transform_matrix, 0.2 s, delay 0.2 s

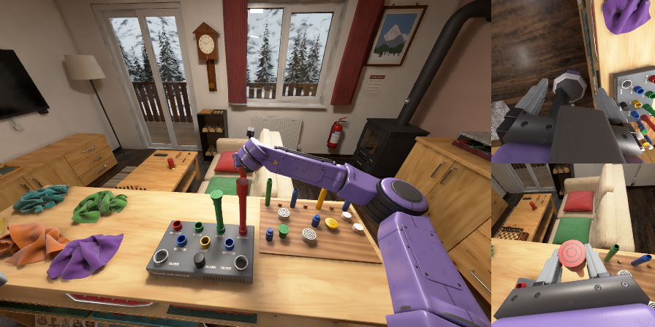R 676 -158 359, 79 -4 -62, -5 -100 0, 44. L 381 464 331, 0 0 -100, 72 -69 0, 94. Base. Camera 137 -23 710, 81 -22 -54, -26 -97 0
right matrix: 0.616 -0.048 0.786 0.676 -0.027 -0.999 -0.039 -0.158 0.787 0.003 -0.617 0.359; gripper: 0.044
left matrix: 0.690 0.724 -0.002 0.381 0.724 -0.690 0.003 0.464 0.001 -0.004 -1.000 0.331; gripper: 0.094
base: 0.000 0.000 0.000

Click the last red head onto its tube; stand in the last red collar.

right matrix: 0.612 0.138 0.779 0.675 0.083 -0.990 0.111 -0.030 0.787 -0.004 -0.617 0.373; gripper: 0.034
left matrix: 0.690 0.724 -0.002 0.381 0.724 -0.690 0.002 0.464 0.000 -0.003 -1.000 0.330
